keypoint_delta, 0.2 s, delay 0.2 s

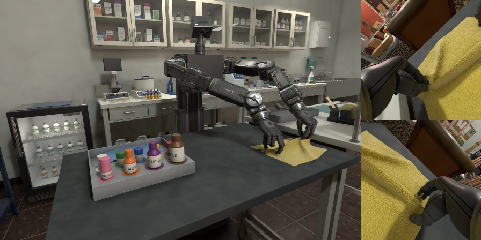R 349 309 740, 0 100 0, 43 0 -91, 42, tips 12 12 104, 20 67 105, 5 67 105, -8 34 56, -17 33 50. L 518 293 814, 0 100 -1, -43 1 90, 0, tips 12 -32 105, 21 -39 105, 6 -40 106, -9 -36 47, -18 -35 43. Base. Camera 327, -1 23 97, 100 4 0

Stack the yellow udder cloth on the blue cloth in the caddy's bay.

R500505500498501503501501495t500500500i500501500m501500500r500500500l500500500 L500500500t506462477i492517490m496519487r500500500l500500500 B500500500
